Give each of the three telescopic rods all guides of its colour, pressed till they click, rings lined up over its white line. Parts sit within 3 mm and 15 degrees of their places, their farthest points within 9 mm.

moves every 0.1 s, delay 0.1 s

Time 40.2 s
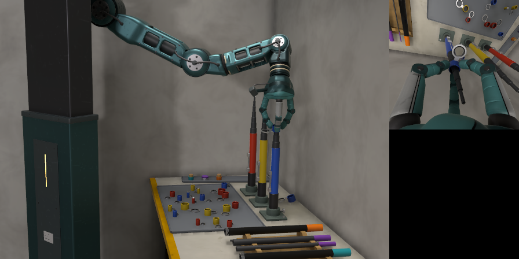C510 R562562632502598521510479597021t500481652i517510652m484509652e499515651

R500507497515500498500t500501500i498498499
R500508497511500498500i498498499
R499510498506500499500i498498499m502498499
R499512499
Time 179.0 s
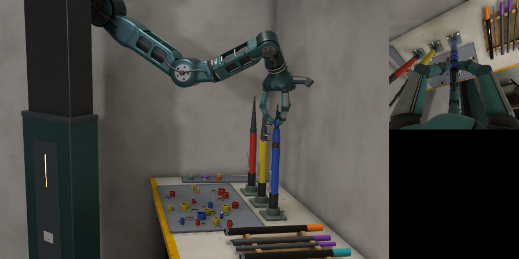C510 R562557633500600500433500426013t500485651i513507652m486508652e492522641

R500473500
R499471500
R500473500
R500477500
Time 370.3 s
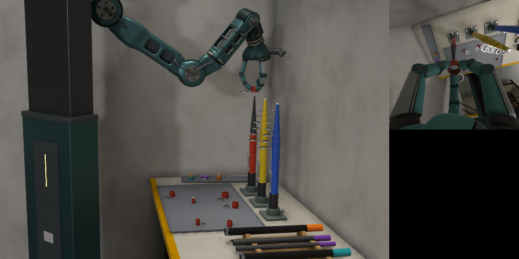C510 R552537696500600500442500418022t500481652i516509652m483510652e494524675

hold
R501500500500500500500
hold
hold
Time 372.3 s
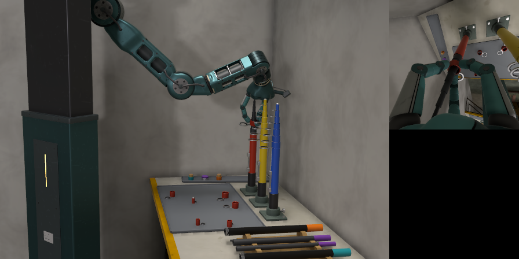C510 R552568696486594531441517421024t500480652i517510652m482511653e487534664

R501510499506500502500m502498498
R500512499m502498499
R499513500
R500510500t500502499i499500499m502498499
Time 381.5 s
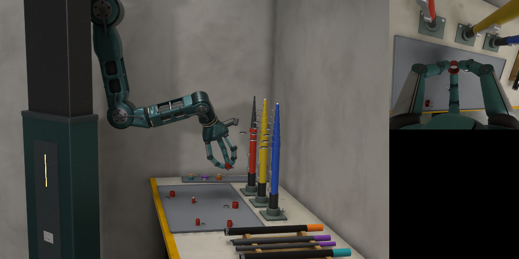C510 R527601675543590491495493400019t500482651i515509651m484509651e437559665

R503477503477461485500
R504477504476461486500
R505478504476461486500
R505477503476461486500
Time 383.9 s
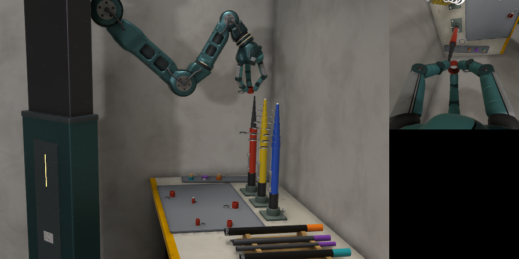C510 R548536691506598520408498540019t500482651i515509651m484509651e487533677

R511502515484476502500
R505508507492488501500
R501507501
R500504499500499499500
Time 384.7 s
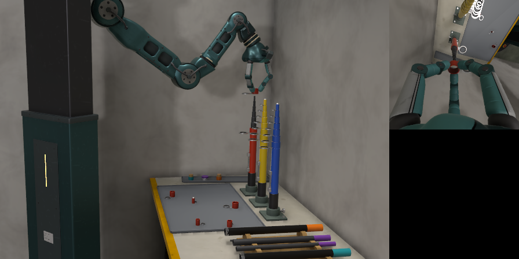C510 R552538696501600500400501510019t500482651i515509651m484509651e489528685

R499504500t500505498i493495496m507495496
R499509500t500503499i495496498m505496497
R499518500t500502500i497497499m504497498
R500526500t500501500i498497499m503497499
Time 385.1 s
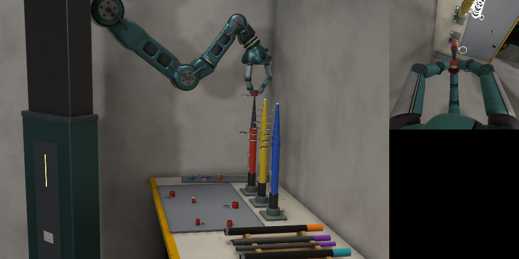C510 R552541696501600500401501510020t500481651i515509652m484509651e488529684

R500532500i498498499m502498499
R500535500500500501500i498498499m501498499
R500532500500500504500t500501499i499498499m501498499
R501525500501500507500i499498499m501498499
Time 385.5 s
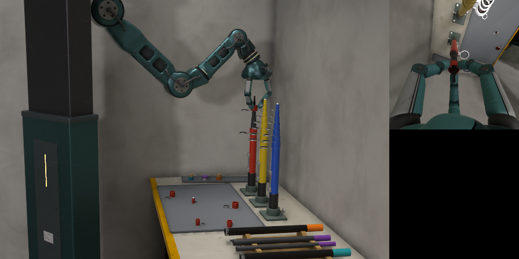C510 R552555696499600500401499510021t500481652i515509652m483510652e483535683

R503515500502500512500i499498499m501498499
R505508499502500516500t500501500i499498499m501498499
R505505499502500518500i499498499m501498499
R504506500502500518500i499498499m501498499
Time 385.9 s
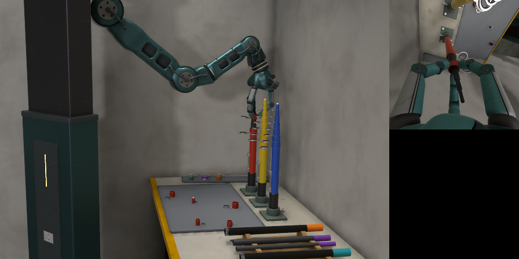C510 R552562696479598502403479510022t500480652i516509652m483510651e488530682

R502506500501500514500i499498500m501498500
R502508499501500510500i499498500
R501510500501500505500i499498500
R500511500i499498499
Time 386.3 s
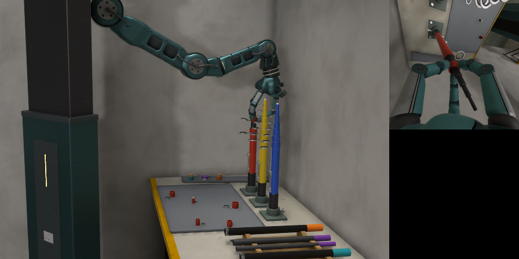C510 R553565696460591504409459509022t500481652i516509653m482510652e497519681

R500512500500500500500i498498499m502498499
R500510500i499498499m501499499
R500507500i500499500
R500504500500500501500t500499500i501500500m499500500
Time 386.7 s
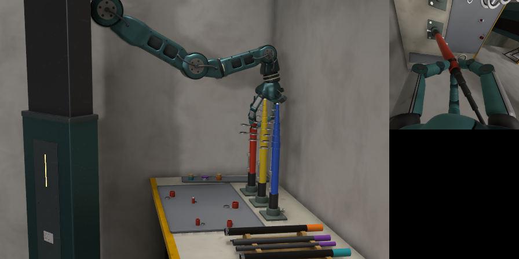C510 R553569696459591504409459509023t500481652i517510652m482510652e497519681

R500501500t500498500i501501500m499501500
R499499501500500501500t500498500i502501500m498501500
R498498501500500502500t500497500i502501500m498501500
R499496501t500495500i506503500m496502500
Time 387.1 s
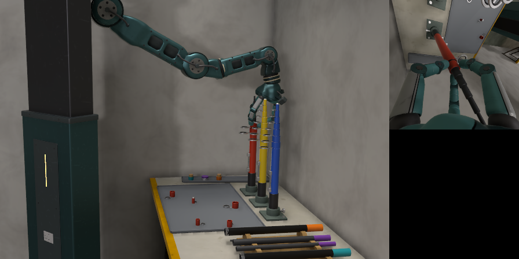C510 R552569696458591504410457509026t500479652i518510653m481511652e497518681

R499492500i505503500
R500489500t500497500
R502491500
R504494500t500502501i497498500m502499501
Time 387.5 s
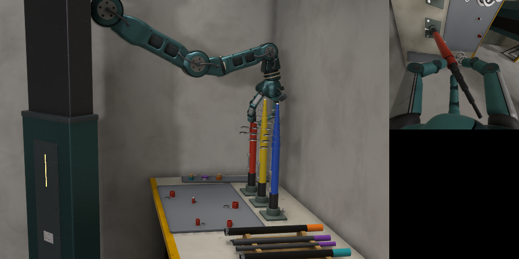C510 R552566697457590504410457509036t500474652i523513653m477513652e498517681

R503496499500500499500t500504501i495497500m504498501
R502497500t500504500m504498500
R500499500t500506500i495497500m505497500
Rt500506500i495497500m506497500
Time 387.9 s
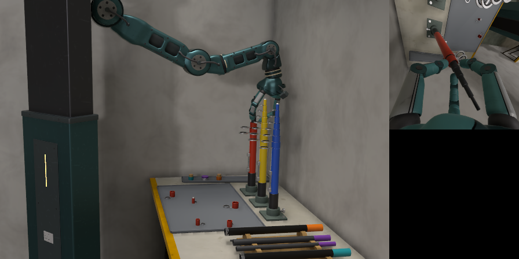C510 R554564696458591504410458509028t500478653i519511653m480511653e498515681

Rt500505500i495497500m505497500
Rt500506500i495497500m506497500
Rt500506500i499499500m506497500
Rt500505500m501499499
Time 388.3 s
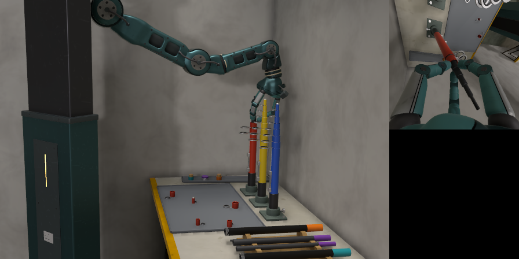C510 R553564696458591504410458509016t500485653i515509654m485509654e498515681

R500500500t500506500
Rt500502499i496497498m505497498
Rt500503498i493496497m508495497
R499502500i492496497m509495497
R499503500i493496497m508496497
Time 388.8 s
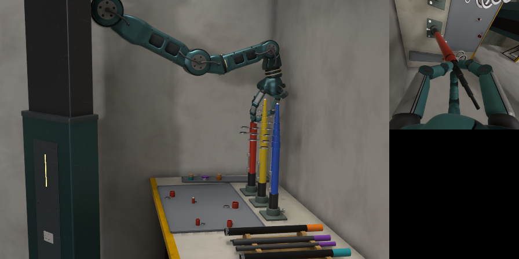C510 R554564696458591504410457509013t500489653i515509653m486508654e498515681

R500504500m507496497
R500507500
R500511500
R499514500
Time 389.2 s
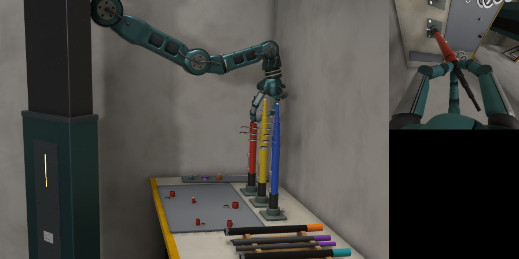C510 R554565696458591504410458509012t500490652i515509653m486508654e498515681

R498516500
R497519500t500497502i493497497m508497497
R495521500t500496503
R494522500
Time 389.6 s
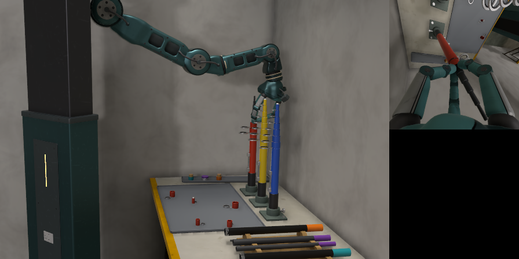C510 R555568696459591504409459509009t500496648i515509653m486508654e499515681

R494522500
hold
hold
hold
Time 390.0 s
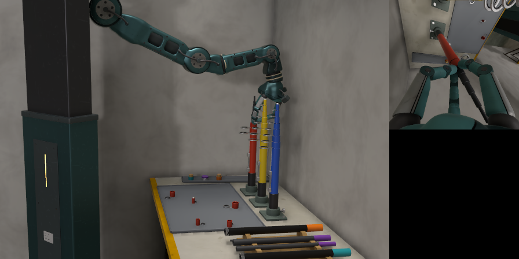C510 R555568696460591505409459509008t500498647i516509653m485509654e499514681

R492506501499500501500t500494504i491495496m510494495
R492493501499500499500t500496503i492495497m509495497
R493487501498500494500t500501499i498499499m502499499
R493481501498500488500t500504497i502501500m499501500
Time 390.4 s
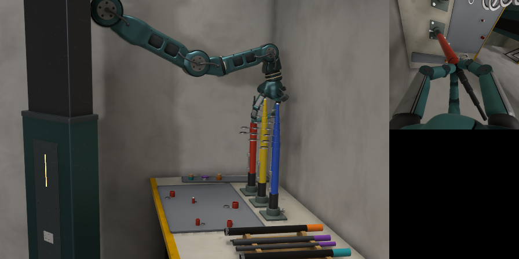C510 R555567696460592504409460509009t500494649i515509653m486508654e497517681

R491471501498500482500t500503497i502501500m498501500
R490464500498500479500t500501498i502501500m497502500
R491453499498500479500t500501498i503502500m496502500
R490448497498503482500t500497499i505503500m495503500
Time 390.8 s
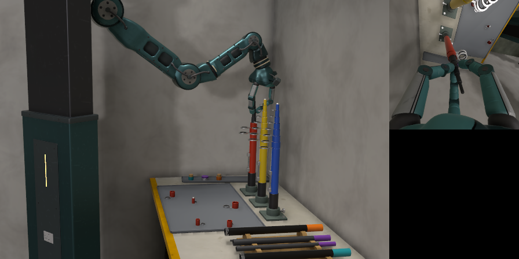C510 R553556696485599502402484510014t500491650i517510653m484509654e489529682

R478467483500512485500t500489500i505503499m495503499
R464495468503521489500t500486502i502501499m497502499
R462522460504526493500t500489503
R468541460505526496500
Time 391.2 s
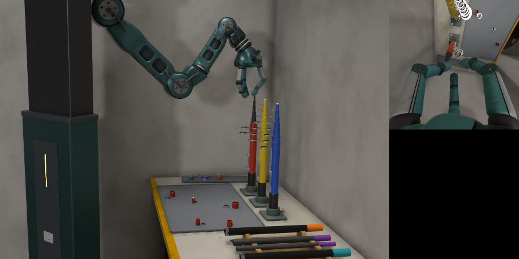C510 R544543689509600502404508527028t500482650i521512653m479512653e481537681

R477553461505525498500t500499502
R483558463505523500500
R487561465505521501500
R490562467504519501500
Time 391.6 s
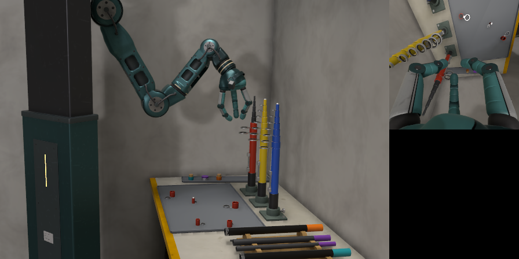C510 R533564673515599506421508561031t500477652i521512652m479512653e462552671

R494562468503517501500
R497563470503516502500
R501563473501514504500
R505561477498511506500
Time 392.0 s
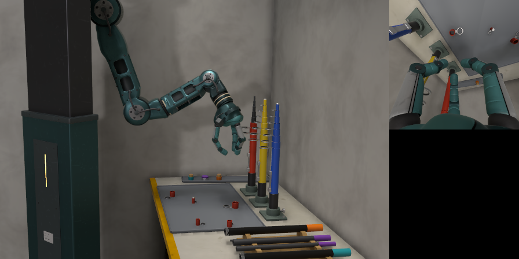C510 R530591659514599508440502580031t500477653i521512652m479512653e449557666

R508554485496507508500
R510545492494503509500
R508532497495501507500
R504522499497500503500
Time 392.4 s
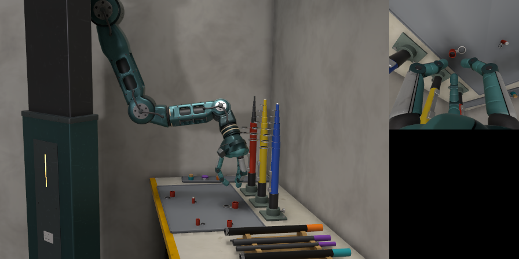C510 R532615651503600503450499586031t500477653i521512652m479512653e456554665

R501513500
R500506501
hold
R500500500
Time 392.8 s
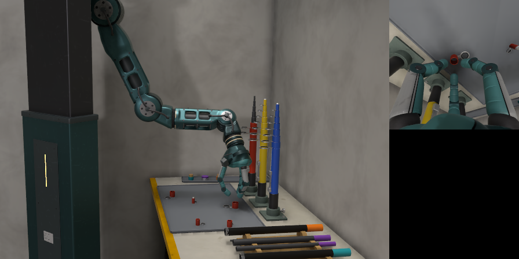C510 R533622651500600500450500586031t500477653i521512652m479512653e459553665

hold
hold
R500503500
R499508500
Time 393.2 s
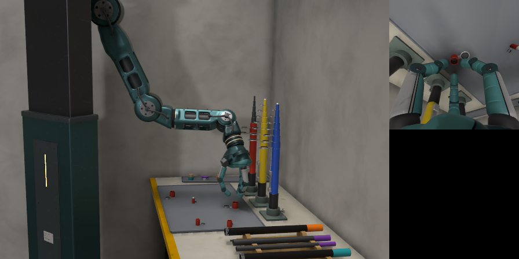C510 R533622651500600500450500586031t500477653i521512652m479512653e459553665

R499514500
R500518500t500503500i498499500m503498500
R501516500t500506500i496497500m505497500
R500510500
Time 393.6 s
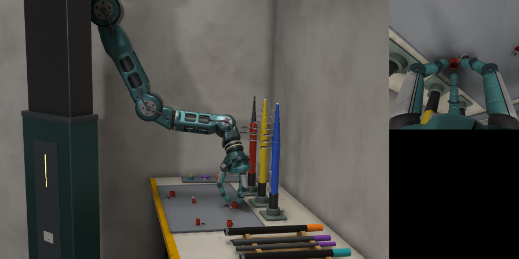C510 R533627651500600500450500586030t500477653i521512652m479512653e460553665

R500504500i496497500m504498500
Rt500503498i496498498m504498498
R500500500t500500499i498499500m501499500
Rt500499500
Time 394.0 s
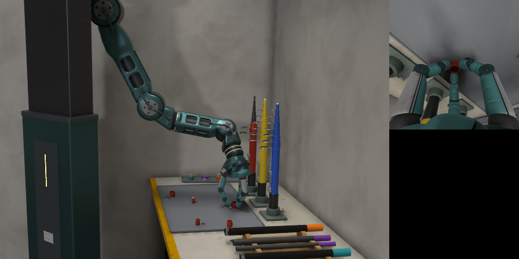C510 R533630651500600500450500586020t500483652i516510652m484509653e461552665

R500499500t500500501i499499500m502499499
R500494500t500504499i495497497m506496497
R500488500500501500500t500508497i491495495m510494495
R498477500501501498500t500508496i490494494m511494494
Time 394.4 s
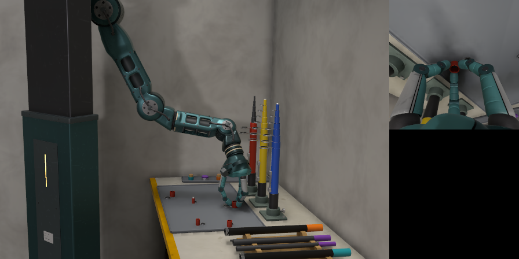C510 R533629651500600500450500586019t500483653i516509652m485509652e461552665

R496467501502501496500
R493459504504501492500
R492453509505500490500i491495496
R494446514503499491500
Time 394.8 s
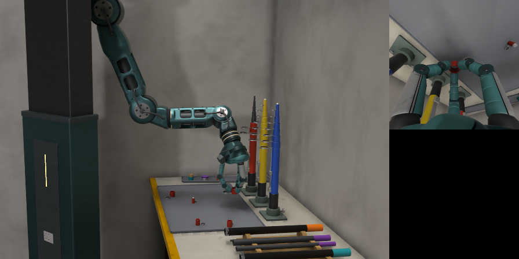C510 R532616652507600503451501587016t500484652i515509651m486508652e453555665

R498441519502497492500
R501439523500495494500
R504439525499494497500
R508439526498492499500
